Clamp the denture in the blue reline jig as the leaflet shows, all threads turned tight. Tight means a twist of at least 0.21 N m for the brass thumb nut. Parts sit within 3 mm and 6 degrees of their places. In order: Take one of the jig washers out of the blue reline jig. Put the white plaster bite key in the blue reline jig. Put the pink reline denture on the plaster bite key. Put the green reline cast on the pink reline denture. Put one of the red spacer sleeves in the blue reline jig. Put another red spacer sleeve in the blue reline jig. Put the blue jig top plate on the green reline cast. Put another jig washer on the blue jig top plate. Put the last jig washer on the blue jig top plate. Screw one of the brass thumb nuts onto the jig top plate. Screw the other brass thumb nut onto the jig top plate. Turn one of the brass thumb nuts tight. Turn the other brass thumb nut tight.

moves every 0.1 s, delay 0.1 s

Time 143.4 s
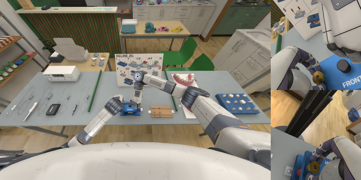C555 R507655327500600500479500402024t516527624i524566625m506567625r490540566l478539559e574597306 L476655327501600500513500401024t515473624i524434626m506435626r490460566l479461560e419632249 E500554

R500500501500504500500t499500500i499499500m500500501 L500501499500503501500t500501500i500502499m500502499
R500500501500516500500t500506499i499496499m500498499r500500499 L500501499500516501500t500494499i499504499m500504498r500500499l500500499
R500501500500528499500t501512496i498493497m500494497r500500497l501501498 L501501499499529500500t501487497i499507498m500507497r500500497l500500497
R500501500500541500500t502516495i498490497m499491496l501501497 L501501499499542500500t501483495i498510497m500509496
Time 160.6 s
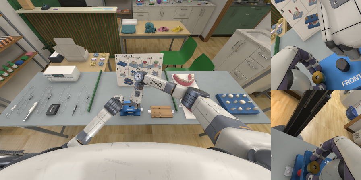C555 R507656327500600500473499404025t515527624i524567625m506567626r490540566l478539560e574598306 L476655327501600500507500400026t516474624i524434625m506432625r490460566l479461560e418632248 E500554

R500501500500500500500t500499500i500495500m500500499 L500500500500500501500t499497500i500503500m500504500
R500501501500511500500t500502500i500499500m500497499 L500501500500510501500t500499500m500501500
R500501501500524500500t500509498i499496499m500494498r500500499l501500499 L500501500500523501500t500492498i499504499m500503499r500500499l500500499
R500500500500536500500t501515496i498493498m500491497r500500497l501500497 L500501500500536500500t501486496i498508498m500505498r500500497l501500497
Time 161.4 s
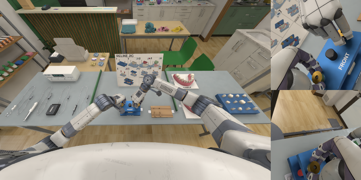C555 R507656327501600500417501445019t516530624i524563625m506564626r490540562l479539556e587603297 L476656327499600500440500420019t516470624i524437626m506436625r490460562l479460556e400622255 E500554

R501500501500556500500t500515495i499493498m500490496r500500497l500500498 L499500501499556499500r500500497l500500498
R500500500501555500500t500516495i499492498l500500498e518521462 L499500501499555499500e494477537
R500500501501555500500r499501497e505529458 L499500501499555499500r500499497l500499498
R500500501501555500500l500501498 L499500501500556499500
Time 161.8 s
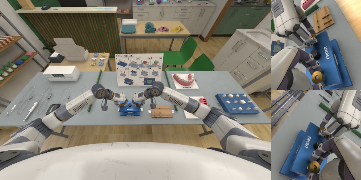C555 R507656327501600500401501511019t516530624i524563625m506564626r491540559l479539554e599609283 L476656327499600500403499477019t516470624i523437626m507436625r491460559l479460554e391608271 E500554

R500500501500556500500 L500500501500557499500
R500500501500558500500 L500500502499558500500m499508497r499499499l500499499
R500500501501558499500r500501499l500501499 L501500501499558500500
R501500501501556499500t500511497i499495498m500492497 L501500501500556500500t500489497i499507498m500506498
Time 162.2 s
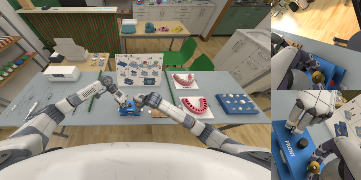C555 R507656327500600499448501586019t516530624i524562625m506564626r490541557l479540552e592622267 L476656327500600500422500563019t516470624i523437626m506436625r490459557l478459552e400605287 E500554

R501500501501549499500t500503499i500499499m500498499l500500501 L501500501500550500500t500497499i500502499m501502499r501500500l500501500
R501500500500539499500t500499500i500502500m500501500r500499501l500499501 L501500501500540500500t500501500i500499500m501498500l500501501
R501499500500525499500t500497500i500504500m500503500 L501500501499526501500t500503500i500497500m500496500
R500500500500513499500t500495500i500506500m500505500 L501500500499514501500t499505500i500494500m500494500r500501501e508492510
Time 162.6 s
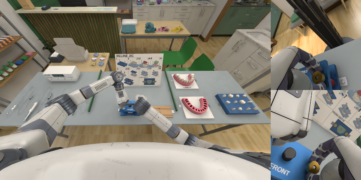C555 R507656327499600499511501599022t516528624i525564625m507566626r490541557l478540552e572632258 L476656327501600500476500597022t517472624i524435626m507434625r491459557l478460552e413601299 E500554

R500500500t500492500i499508500m500507499r500500502l501499502 Lt498507500i500491499m500494500r499501502l500500502
R499500500500501500500t500495500m500505499r500501505l501499505 Lt499505500i500494500r499501506
Rt500498500i499503500m500502500r500500505 Lt499502500i500498500m500499500r500500504l501501505
Rr500500503 Lr500500503
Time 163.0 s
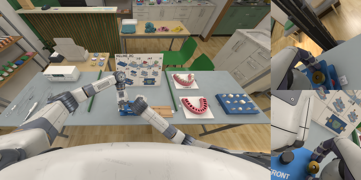C555 R507656327500600500518500598036t515521624i524572625m507573625r490541561l479539556e568633257 L476656327500600499484500599036t515479624i524427625m507428625r490460561l478460554e415599301 E500554

R500500500i500499500r500500502l500500502 Lr500500502l501501504
R500500500500497500500r500500502 L500500501500498500500r500500502l500500502
R500500500500493500500r500500502l500500502 L500500500500494500500r500500502
R501500500500484500500r500500502 L500500500500484500500r500500502l500500501
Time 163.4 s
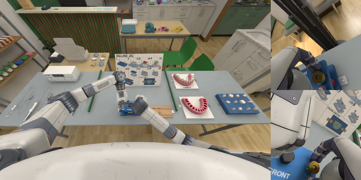C555 R507656327500600499515501599036t515521624i524572625m507572626r490541564l478539558e568633257 L476656327500600499481500598035t515479624i524428625m507428625r490460564l479461559e415599301 E500554

R500500500500473500500 L500500500501473500500
R500500500500461500500e544485515 L499500500501461500500
R500500500500451500500 L499500499500451500500
R501500501500445501500 L499500499500444500500
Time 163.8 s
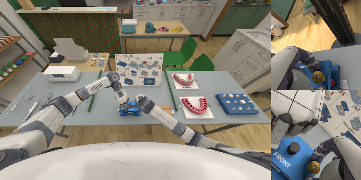C555 R507656327501600499480501598036t515521624i524572625m507572626r490541565l478539559e580630260 L476656327500600500449499586035t515479624i524428625m507428625r490460566l479461560e408602296 E500554

R501500500499443501500 L500500500500443499500
R501499500499444501500 L500500500501444499500
R501499501499445501500 L499500500501445500500
R501500502499446501500 L500499499500446500500
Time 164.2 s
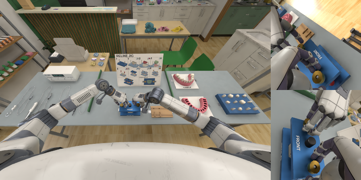C555 R507656327502600500415501553036t515521624i524572625m507572626r490541566l478539559e598616274 L476656327499600500402499522035t515479624i524428625m507428625r490460566l479461560e394605280 E500554

R500500502499446501500e491479535 L501499499500446499500e494519459
R499500501499445501500 L501500499501445499500
R499499500499444501500 L501501499501444500500e521534460
R499499500499443501500 L501500500501444501500
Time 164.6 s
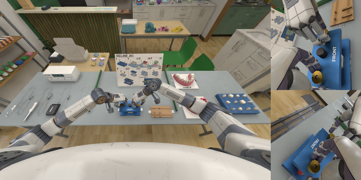C555 R507656327501600500402501478036t515521624i524572625m507572626r490541566l478539559e596606288 L476656327500600499416499446035t515479624i524428625m507428625r490460566l479461560e391612264 E500554

R499500500499442500500 L501500500501443501500
R500500500499446500500t500505500i500495500m500494500 L500499501501446501500t500496500i500505500m500504500
R500500501500454500500 L500500500501453501500
R500500500500465499500i500495500m500494500 L501500499500464501500t500496500i500505500m500504500
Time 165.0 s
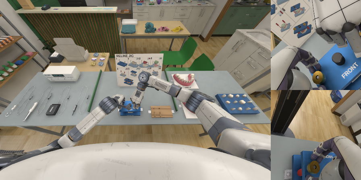C555 R507656327499600500455499411030t516524624i524569625m507569626r490541566l478539559e580601302 L476656327501600500488500401031t515477624i524431625m507431625r490460566l479461560e408627251 E500554

R500500500500478499500t499504500i500495500m500494500 L501500499500478501500t500497500i500505500m500504500
R500500500500490499500t499504500i500495500m500500499 L500500500500490501500t500497500i500505500m500504500
R500500501500500499500t500504500i500495500m500501499 L500501500500500501500t500497500i500505500m500504500
R501500501500511500500t500503499i500498499m500496498 L501501500499510501500t500499500i500500499m500505500
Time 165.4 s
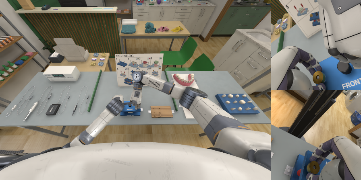C555 R507656327500600500481500402023t515528624i524565626m507566626r490541566l478539559e572598306 L476656327500600500516500401023t515473624i524436626m507435625r490460566l479461560e421632248 E500554

R501500500500525500500t501511497i499494498m499490498r500500498l501501498 L501501500499522500500t500498500i499503499m500501500
R500500500500535500500t502516495i498491497m499488496r500500497 L500501499500532500500t501489497i499508498m499504498r500499498l500500498
R500500500500541500500t503517495i498490497m499488496l501500497 L500500499500538500500t502480494i498512497m499508496r500500497l501500497
R500500500501545500500t503519494i498490497m500488496r500500497l500500498e536510478 L501500499500540500500t502477493i498514496m500509496e455473518
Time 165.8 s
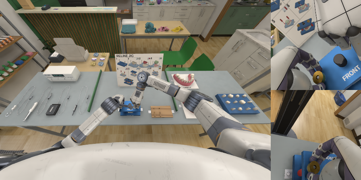C555 R507656327501600499446500416019t515530624i524564625m506564625r490541563l479540557e578601302 L476656327499600500481500402020t515471624i524435626m506437625r490460564l479461559e412629250 E500554

R501500500501546500500t502521493i498489496m500488495r500500497l500500498 L501500499500541499500i498516495m500510496r500500497l501499497
R501500500500545501500m500488495r500500497l500500498 L500500499499541499500r500500497
R501500500500545501500r500500497l501501498 L501500499499541499500r500500497l500500498
R501500501501546500500t503522492l501501498 L501500499499541500500t500479493r500500497l500500498
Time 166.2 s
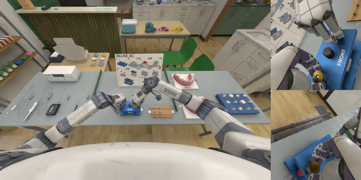C555 R507656327500600499406500466019t514530624i524563625m507564625r490541560l479540555e592605292 L476656327499600500430500429018t517470624i525436626m506438624r490460561l479460555e395617259 E500554

R501500501501545500500t504522492r500501497l500501498 L501500499500541500500
R501500501501545500500 L501500499499541499500t498479492r500499498l500499498e498485526
R500500501500546500500 L501500499499542499500
R500500501500544500500t507521493m499487495r499501499l500501499 L501500498499540500500t495480493r499499498l500499498
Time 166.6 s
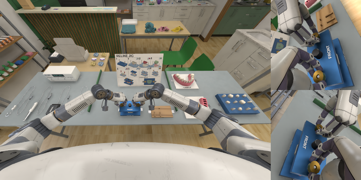C555 R507656327500600500405501530018t512530624i525563625m507564625r490541557l479541552e600609281 L475656327500600500402500480017t520469624i525436626m505439624r491459558l479460553e390608270 E500554

R500499500500540500500 L501500498499537500500
R500499500501536500500 L500500497499533500500t491480492m501506497r499499499l500499499
R500499500501531499500t511521492i497489496r500501499l500500499 L500500497500529500500
R500499500501528499500 L500500497500526500500t489480492r500498499
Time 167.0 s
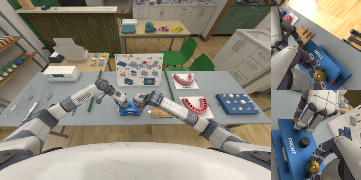C555 R507656327500600499434500575017t509531623i525563625m507564625r490542556l478542551e596618270 L476656327500600500404500528016t522469624i525436626m505440624r490458556l478458551e394605280 E500554

R500499500501525499500t514521493 L499500497499524501500
R499499499500523500500 L499500498500522501500t487480492
R499499499500521500500 L499500499500519501500
R499499499500518500500t516522492i497487496m499491496 L500500501500517500500t485480492i497514495m500509496
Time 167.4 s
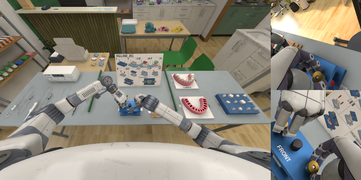C555 R507656327500600500464500593016t508531623i524564625m506560624r490543556l478542551e588625265 L475656327500600500418500557016t522469623i525438625m506438624r490457556l478458551e399604287 E500554

R496499497500515500500t515521492m500496498 L500499501500515500500
R495499498500513500500 L500499501500513500500
R495499498500511500500t516520493i497485495 L500500502500511501500
R494499498499507500500 L500499502500508501500
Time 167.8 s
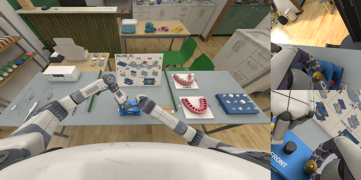C555 R508656327500600500483500599013t509533623i524564625m506559623r490543556l478542551e582629262 L475656327501600500429501570015t524469623i524438625m505438624r490457556l478458551e403604291 E500554

R494499498499503500500t518520493 L500499501501505500500
hold
hold
hold
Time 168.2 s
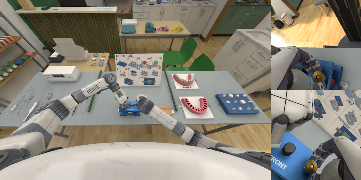C555 R508656327500600500490500599014t509532623i524564625m506559623r490543556l478542551e579630261 L475656327500600500433500575017t516470624i524437626m505438624r490457556l478458551e404603292 E500554

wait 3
L498499499
hold
Rt517521492i497484494m499496499
hold
hold
L499499499500509500500
Rm500498500 L499499499500516500500
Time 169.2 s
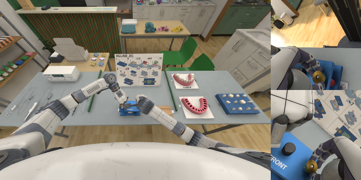C555 R508656327500600500490500599013t509532623i524564625m505558624r490543556l478542551e579630261 L475656327500600500434500575018t515470624i524437626m505438624r490457556l478458551e404603292 E500554

L499499499500519500500
L498499499500519500500
L498500499500517500500m502508497
L496500499500514501500t499482494i498515495m501506498
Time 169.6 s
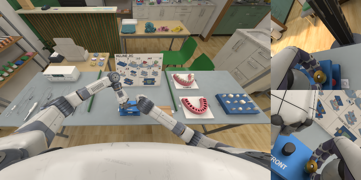C555 R508656327500600500490500599013t509532623i524564625m505557624r490543556l478542551e579630261 L476656327500600500455500589014t508468622i524436626m505441624r490457556l478458551e408602296 E500554

L495499499500508501500t503484495i498516494m501504498
Lt513488497i498513496m499505498
hold
Lm500505497
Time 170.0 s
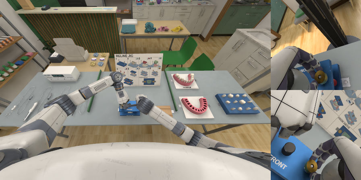C555 R507656327500600500490500599013t509533623i524564625m505557624r490543556l478542551e578630261 L476656327500600500464500593007t504462621i525437626m506443623r490457556l478458551e411602298 E500554

Lt512484495i497516495m500507497
Rt509510497i498491497m500500499 Lt511487497i497514496m500505498r500500501
Rt500499500i500499500m500499500 Lt510499500i498504498m500496500r500500503l501501503
Rt500498500i500502500m500502500 Lt508512503i500493499m501486502r500502507l501502507
Rt501496500i500504500m500504500 Lt508517503i500490499m501484502r500502508l500502505
Rt503490501i500511500m500514501r500499502l500499501 Lt510517503i500490500m501487502
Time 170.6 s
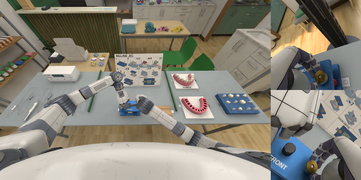C555 R507656327500600500490500600016t508531623i524565625m505558624r490543556l478542551e578630261 L476656327500600500464500593014t505465622i524435625m506438624r490458559l479460554e411601298 E500554

Rt506489501m501516500r500497503l501497503 Lt507510501i499495500m500495500r500501503l500500502
R499500500t505493501i500504500m501513500r500498506l501498505 Lt503503500
Rm501504500r500499504 Lt500499500r500500501
Ri499498500m500499501 Lr500500501l501500501
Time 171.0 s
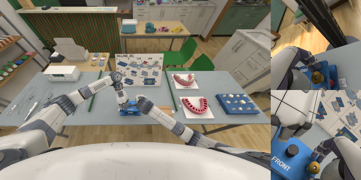C555 R507656327500600500490500599040t513520624i524575625m506575624r490540559l478539554e579630261 L476656327500600500464500593040t516481624i524426625m506427625r490460565l478460558e412601298 E500554

Rt501501500r500500502l500501503
hold
Rr500500502l500500502
Rr500500502l500500501 L500499500
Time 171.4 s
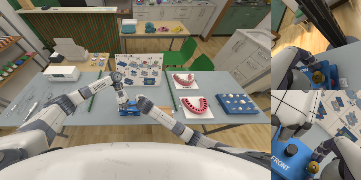C555 R507656327500600500489500599038t515520624i523573625m506574625r490540563l478540558e579630261 L475656327500600500464500593038t515480624i524427625m506427625r490460566l479461559e411601298 E500554

Rr500500502
R501495500r500500502l501500501 L500495500
R501487500500499500500 L499489500500499500500
R507482501501494502500t500489500i500511500m500511500 L496483500501494499500t500511500i500489500m500489500
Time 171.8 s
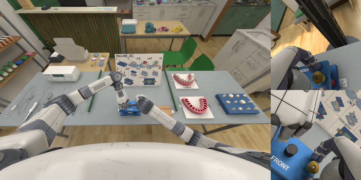C555 R507655327500600500489500599038t515521624i523573625m506574625r490540565l478540559e579630261 L475655327500600500464500593038t515480624i524427625m506427625r490460566l479461559e411601298 E500554

R518482502502487505500l500499500 L491483500503485498500
R529485502504480507500 L488486500504478497500
R536488502505475509500 L486492500505473496500
R540491503505471511500 L484495500505471495500
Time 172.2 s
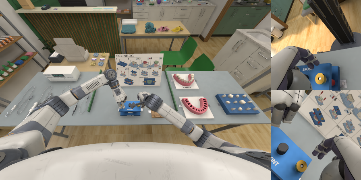C555 R512649328496600502477497597057t515511624i523583625m506583626r490540566l479539559e591625261 L473649327501600503451498587057t515489625i524417625m506417625r490460566l479461559e403600294 E500554

R540493504505470511500 L483497500505471495500e465496468
R538493505505473511500 L483497501505472496500
R534493505504477510500 L484498501505473496500
R529494505503481508500 L485498500505474496500
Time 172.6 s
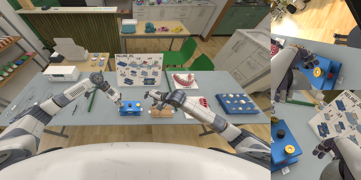C555 R527645329480598504441485579060t515510624i523584625m506585625r490540566l479539559e619606257 L466647328505599512420497559060t515491624i524416625m506416625r490460566l479461559e388599281 E500554

R522496504502486506500 L485497500506472496500
R514498502501490504500 L484497501506471496500
R506499501501495502500 L484497500506471496500
L484497500506471496500
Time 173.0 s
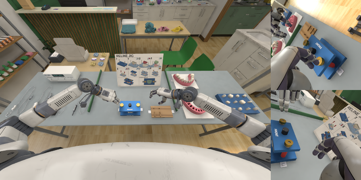C555 R538642330469595502425474561060t515510624i523584625m506585625r490540566l479539559e628593257 L459645329503597522402499517060t515491624i524416625m506416625r490460566l479461559e378596267 E500554

L485497500506471496500
L485497501505471496500
L485497501505471496500
L485497501506471496500
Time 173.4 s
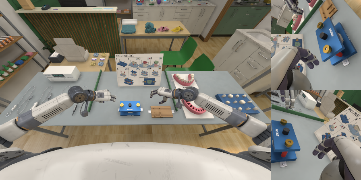C555 R539642331468595502424473560060t515510624i523584625m506585625r490540566l479539559e628593257 L453644329498595530402504480060t515491624i524416625m506416625r490460566l479461559e371591255 E500554

L486497501506472496500
L487498501505475496500
L490498501504481497500
L493499501503487499500
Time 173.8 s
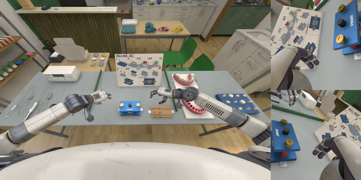C555 R539642331468595502424473560060t515510624i523584625m506585625r490540566l479539559e628593257 L446643330490593535421514441060t515491624i524416625m506416625r490460566l479461559e371594244 E500554

L497500501501493500500
hold
hold
hold
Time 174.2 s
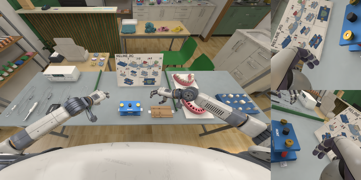C555 R539642331468595502424473560060t515510624i523584625m506585625r490540566l479539559e628593257 L444642330487593535429516432060t515491624i524416625m506416625r490460566l479461559e373598241 E500554

hold
hold
L501501500
hold
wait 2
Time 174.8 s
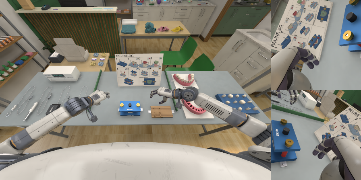C555 R539642331468595502424473560060t515510624i523584625m506585625r490540566l479539559e628593257 L445642330487593535429516432060t515491624i524416625m506416625r490460566l479461559e373598241 E500554

hold
hold
hold
hold
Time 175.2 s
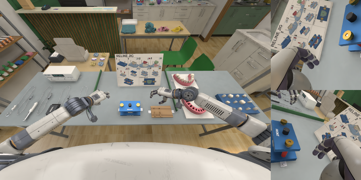C555 R539642331468595502424473560060t515510624i523584625m506585625r490540566l479539559e628593257 L445642330487593535429516432060t515491624i524416625m506416625r490460566l479461559e373598241 E500554

hold
hold
hold
hold
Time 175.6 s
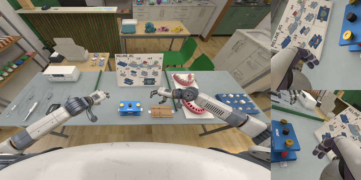C555 R539642331468595502424473560060t515510624i523584625m506585625r490540566l479539559e628593257 L445642330487593535429516432060t515491624i524416625m506416625r490460566l479461559e373598241 E500554

done
